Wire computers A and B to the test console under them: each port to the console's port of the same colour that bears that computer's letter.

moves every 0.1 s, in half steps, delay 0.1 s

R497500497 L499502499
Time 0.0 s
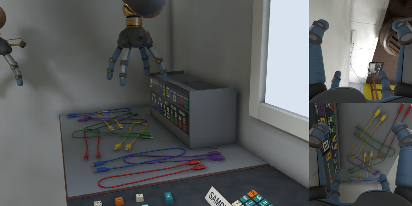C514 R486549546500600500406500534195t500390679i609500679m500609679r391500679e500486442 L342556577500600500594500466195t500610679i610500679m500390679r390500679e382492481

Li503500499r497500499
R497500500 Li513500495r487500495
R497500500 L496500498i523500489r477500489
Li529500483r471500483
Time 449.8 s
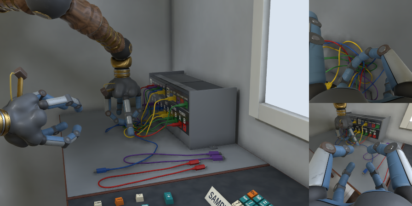C514 R448562455556518581551569449055t500463679i537500678m500537679r463500679e384514300 L473593544500600500404500473000t500507664i629500671m501493665r364500666e441485450

L489488497i501500499r508500505
L496496498r508500505
Lr508500505
Lr509500505
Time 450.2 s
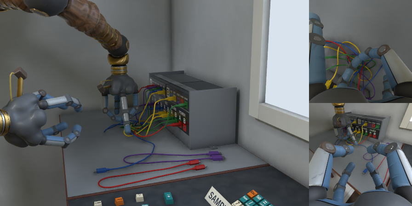C514 R448562455556518581551569449055t500463679i537500678m500537679r463500679e385514300 L471591544500600500404500473000t500507664i626500673m501493665r374500672e440484449

hold
Li504500497r505500502
Lr504500501
L499500499r503500501
hold
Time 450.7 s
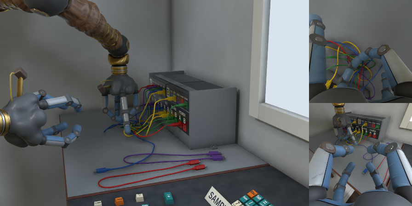C514 R448562455556518581551569449055t500463679i537500678m500537679r463500679e384514300 L471591544500600500404500473000t500507664i623500675m501493665r384500677e440484449

hold
L496486501
L493474504
L491466505e518482519
L490462507e521478524
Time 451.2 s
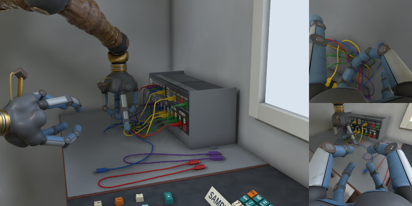C514 R448562455556518581551569449055t500463679i537500678m500537679r463500679e384514300 L471588545500600500404500473000t500507664i623500675m501493665r384500677e441483449

L491458508e521480524
L493460507e518482522
L493466507e518488522
L493470504e518490522
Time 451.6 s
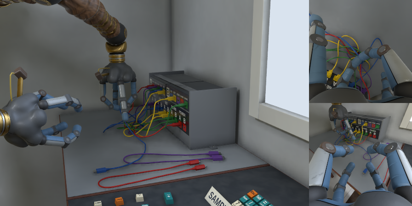C514 R448562455556518581551569449055t500463679i537500678m500537679r463500679e384514300 L469580547500600500404500473000t500507664i623500675m501493665r384500677e441477449

L496482501e519492523
Le519498523
hold
L497500497
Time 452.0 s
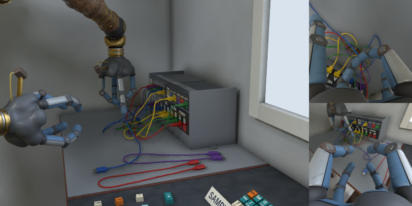C514 R448562455556518581551569449055t500463679i537500678m500537679r463500679e384514300 L469576548500600500404500473000t500507664i623500675m501493665r384500677e441474449

hold
hold
hold
hold
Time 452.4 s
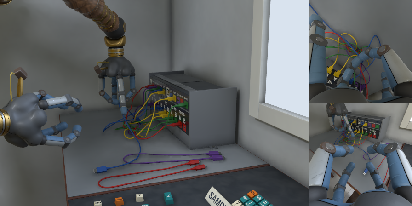C514 R448562455556518581551569449055t500463679i537500678m500537679r463500679e384514300 L469576548500600500404500473000t500507664i623500675m501493665r384500677e441474449

hold
hold
hold
hold
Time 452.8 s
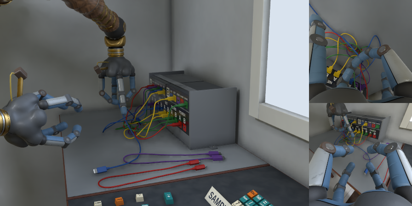C514 R448562455556518581551569449055t500463679i537500678m500537679r463500679e384514300 L469576548500600500404500473000t500507664i623500675m501493665r384500677e441474449

hold
hold
hold
hold
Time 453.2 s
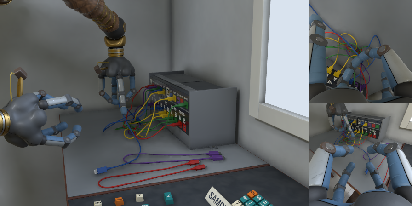C514 R448562455556518581551569449055t500463679i537500678m500537679r463500679e384514300 L469576548500600500404500473000t500507664i623500675m501493665r384500677e441474449

hold
hold
hold
hold
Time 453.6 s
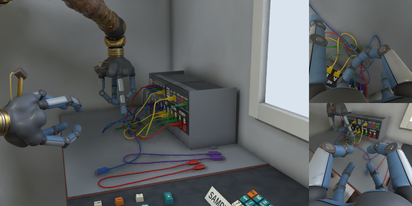C514 R448562455556518581551569449055t500463679i537500678m500537679r463500679e384514300 L469576548500600500404500473000t500507664i623500675m501493665r384500677e441474449

hold
L496492498501486499500
L492484497501470499500
L487474495500456500500
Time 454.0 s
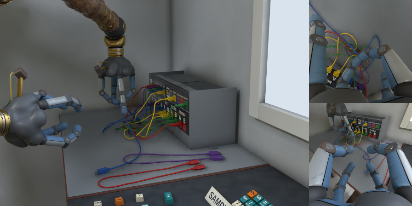C514 R448562455556518581551569449055t500463679i537500678m500537679r463500679e384514300 L468575548500600500405500469000t500507664i623500675m501493665r384500677e441474449

L485468493500446500500
L483466488501450501500e508474514
L483468483501460501500e504472510
L482468478500470500500
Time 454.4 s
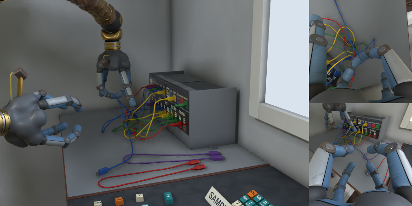C514 R448562455556518581551569449055t500463679i537500678m500537679r463500679e384514300 L466570548500600500420501440000t500507664i623500675m501493665r384500677e439468447

L482470476500476500500
L485472478500480500500
L488478481500484500500
L492488489
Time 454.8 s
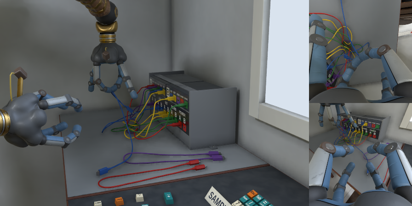C514 R448562455556518581551569449055t500463679i537500678m500537679r463500679e384514300 L462562543500600500437501423000t500507664i623500675m501493665r384500677e434463443

hold
L499500499499500501500
hold
hold
